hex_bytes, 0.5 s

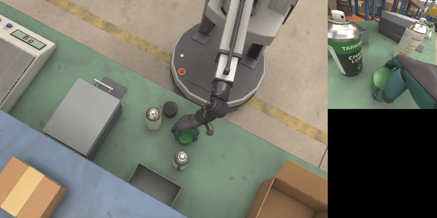R 122 1518 366, 1 92 -40, -99 8 15, 58, tips 15 11 123, 22 83 123, 4 85 123, -13 80 119, -28 80 107. Camera 1544, 2 95 31, 100 -2 0

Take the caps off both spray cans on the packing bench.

8008008008008008005A97E15E48B581F93781F8058DD8207F784C808800813800
